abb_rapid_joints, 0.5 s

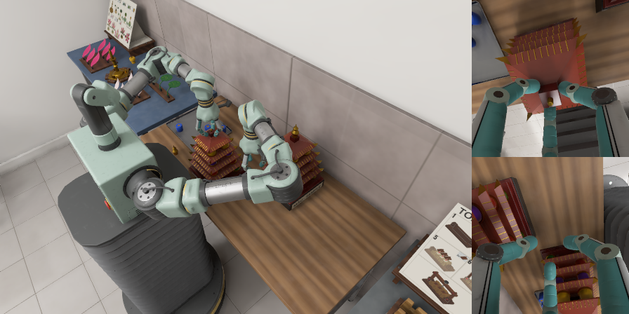R joints 107 45 -96 117 -112 109 81, 428 -199 248, 0 0 -100, -71 70 0, 41, tips 0 -29 146, 25 14 147, -25 14 147. L joints 103 23 -89 114 -114 111 -20, 413 49 251, 2 0 -100, 25 -97 1, 30, tips 0 22 146, 22 -12 147, -19 -12 146. Torso joints 356. Base. Camera -65 -787 1118, 39 56 -73, 78 -63 -6
T_ROB_R: MoveAbsJ [107.4,44.6,-96.4,117.2,-111.7,109.3,81.4], vmax, fine, tool0;
T_ROB_R: g_MoveTo 41.4;
T_ROB_R: Set_thumb [0.0,-28.6,146.4];
T_ROB_R: Set_index [24.8,14.4,146.8];
T_ROB_R: Set_middle [-25.2,14.0,146.6];
T_ROB_L: MoveAbsJ [102.6,22.6,-88.6,113.8,-114.1,110.6,-20.0], vmax, fine, tool0;
T_ROB_L: g_MoveTo 30.1;
T_ROB_L: Set_thumb [0.0,21.5,146.2];
T_ROB_L: Set_index [22.0,-12.3,147.2];
T_ROB_L: Set_middle [-19.1,-11.8,145.9];
Set_torso [356.4];
Set_base [0.0,0.0,0.0];

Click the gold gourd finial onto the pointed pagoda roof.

T_ROB_R: MoveAbsJ [107.4,44.6,-96.4,117.3,-111.7,109.3,81.5], vmax, fine, tool0;
T_ROB_R: g_MoveTo 41.0;
T_ROB_R: Set_thumb [0.0,-28.3,146.4];
T_ROB_R: Set_index [24.7,14.4,146.9];
T_ROB_R: Set_middle [-24.8,13.7,146.8];
T_ROB_L: MoveAbsJ [108.2,24.1,-86.4,112.6,-109.6,114.2,-23.8], vmax, fine, tool0;
T_ROB_L: g_MoveTo 44.3;
T_ROB_L: Set_thumb [0.0,28.1,146.3];
T_ROB_L: Set_index [25.0,-14.2,146.4];
T_ROB_L: Set_middle [-24.4,-14.7,145.9];
Set_base [0.0,0.1,0.0];
